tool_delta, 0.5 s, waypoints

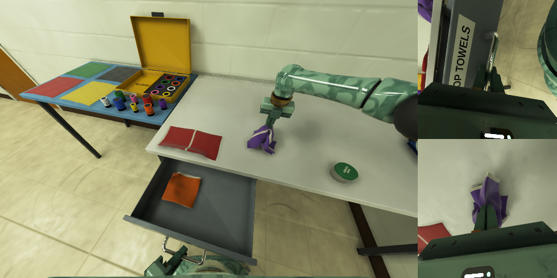R 260 415 446, 2 100 4, 95 0 -31, 2. L -87 602 21, 55 51 66, -14 84 -53, 12. Base. Head 0 49. Camera 1299, 0 75 66, 100 0 0

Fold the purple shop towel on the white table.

R534498521501509500498 L501500500499499501488 B500500500 E500500
